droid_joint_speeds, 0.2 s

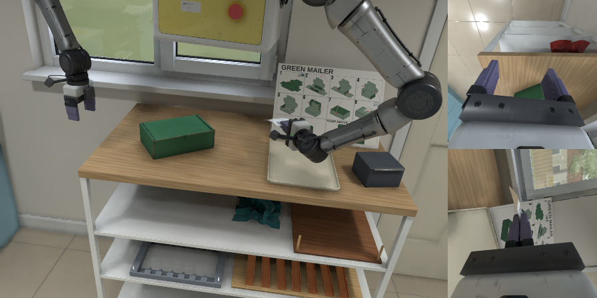R joints -4 56 -78 106 -118 -54 51, 224 -195 132, 80 60 1, -1 0 100, 0. L joints -48 99 -49 126 -14 -31 18, 31 480 137, 0 1 -100, 100 0 0, 80. Torso joints 699. Base. Camera -961 -282 659, 85 22 -48, 28 -96 6

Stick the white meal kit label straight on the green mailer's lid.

[0.28, -0.38, -0.08, 0.03, 0.26, 0.45, -0.37, 1.00, 0.00, -0.01, 0.00, 0.00, 0.00, 0.00, 0.00, 0.15, 0.001, 0.000, 0.000, 0.00]
